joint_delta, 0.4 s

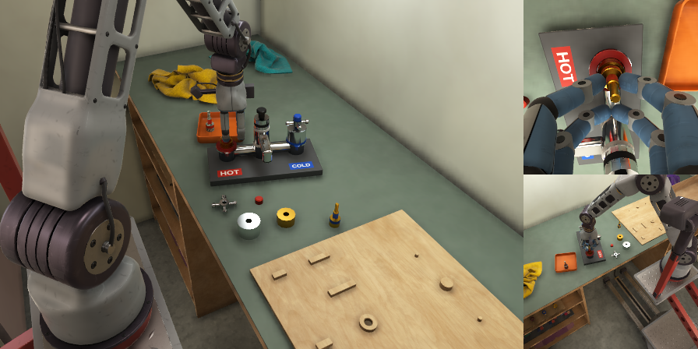R joints -41 28 113 3 37 -31, 675 342 93, 2 6 -100, 35 93 6, 11, tips 18 -12 146, 18 16 146, -18 8 145, -18 -7 145. Torso joints 393. Base. Camera 348 -484 690, 34 69 -64, 90 -44 -1

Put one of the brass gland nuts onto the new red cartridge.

R500495499499506501514t500493501i500507500m500511501r500489501 B500500500
